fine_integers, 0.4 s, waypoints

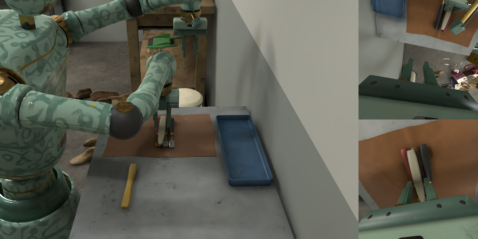R 497 23 43, -1 0 -100, 100 2 -1, 30. L 587 207 218, 0 -1 -100, -100 -1 0, 27. Base. Camera 568 -981 704, -1 84 -54, 100 2 0
49701,2272,4312,-22003,-22350,39,2964,58714,20677,21784,22289,-22058,149,2705,0,0,0

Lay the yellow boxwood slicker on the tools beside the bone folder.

47993,-4250,8772,-22024,-22344,8,3464,58674,20655,21827,22292,-22062,153,2705,7,10,0
